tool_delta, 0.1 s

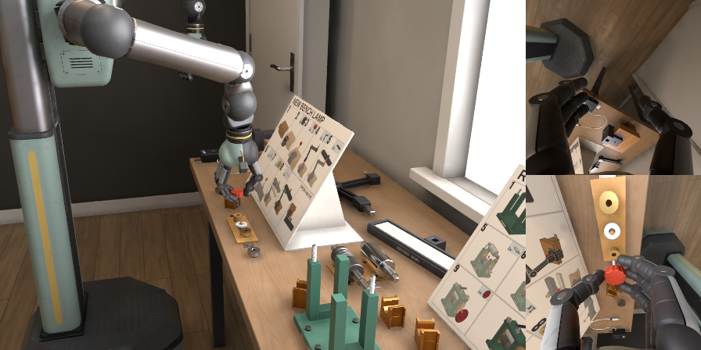R -62 473 1162, -4 98 18, -97 0 -24, 27, tips 0 -20 144, 23 14 145, 0 24 147, -23 14 145. L -240 297 1870, -1 100 0, 71 1 70, 75, tips 0 48 145, 23 -45 147, 0 -45 147, -23 -45 147. Base. Camera 557, 0 35 94, 100 0 0

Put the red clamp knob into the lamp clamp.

R495500467500500500485t500508497i500501500m500486496r500501500 L500500500500500500501t500500500i500500500m500499500r500500500 B500500500
